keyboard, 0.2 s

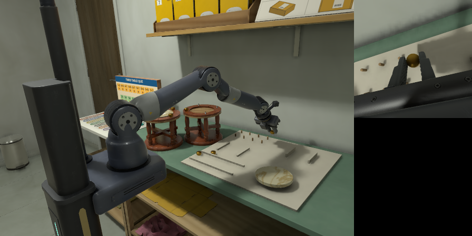R 470 501 1237, 48 76 43, 67 0 -74, 25. Base. Camera 583, -2 31 95, 100 7 0

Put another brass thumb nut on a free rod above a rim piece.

> a37 r28 w9 q13 x25
